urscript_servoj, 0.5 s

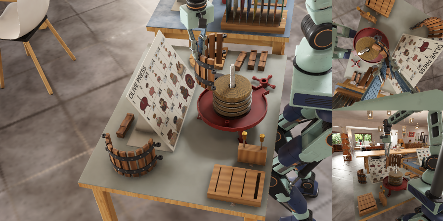R joints -20 8 5 101 -1 71 -105, 423 176 364, 1 1 -100, 77 64 1, 11. Torso joints 318. Base. Camera 124 1364 1274, 25 -68 -69, -96 -26 -9
servoj([-0.3423, 0.1427, 0.0849, 1.7544, -0.0100, 1.2341, -1.8403])
rq_move(235)
set_torso([0.318])
set_base([0.000, 0.000, 0.0000])

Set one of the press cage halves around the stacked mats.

servoj([-0.4198, 0.2572, 0.0312, 1.9236, -0.0113, 0.9553, -1.8137])
rq_move(255)
